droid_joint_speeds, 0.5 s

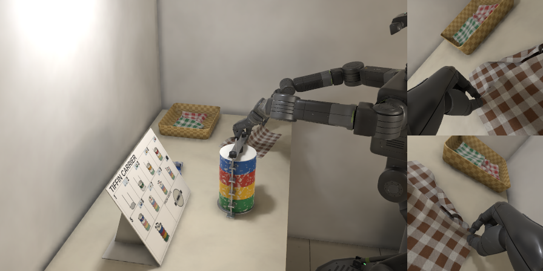R joints 83 27 -99 58 75 -39 30, 676 -170 52, -1 6 -100, 98 20 0, 0, tips 17 39 123, 20 53 125, 7 45 63, -10 43 56, -22 42 51. L joints 91 13 -115 65 61 -48 78, 645 55 52, 0 -5 -100, -100 -7 0, 0, tips 15 -41 125, 17 -54 126, 7 -45 62, -10 -43 56, -22 -42 51. Torso joints 299. Base. Camera -273 1585 954, 54 -72 -44, -80 -60 0

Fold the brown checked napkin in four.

[0.05, 0.03, 0.03, 0.04, 0.01, -0.06, -0.01, 1.00, 0.000, 0.000, 0.000, 0.000, 0.000, 0.000, 0.000, 0.000, 0.000, 0.000, 0.000, 0.000, 0.000, 0.000, 0.000, 0.06, 0.03, 0.04, 0.05, 0.04, -0.05, -0.03, 1.00, 0.000, 0.000, 0.000, 0.000, 0.000, 0.000, 0.000, 0.000, 0.000, 0.000, 0.000, 0.000, 0.000, 0.000, 0.000, 0.000, 0.000, 0.000, 0.000]
